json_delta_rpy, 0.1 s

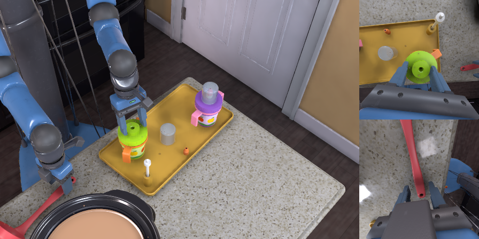R 501 -296 37, 0 0 -100, -99 -15 0, 50. L 549 -44 134, 20 -5 -98, -24 -97 1, 56. Base. Camera 1183 -583 1157, -41 49 -77, 73 68 4

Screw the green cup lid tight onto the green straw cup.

{"left": {"position": {"x": 0.1, "y": -0.3, "z": 0.0}, "rotation": {"roll": 0.1, "pitch": 0.8, "yaw": 8.5}}}
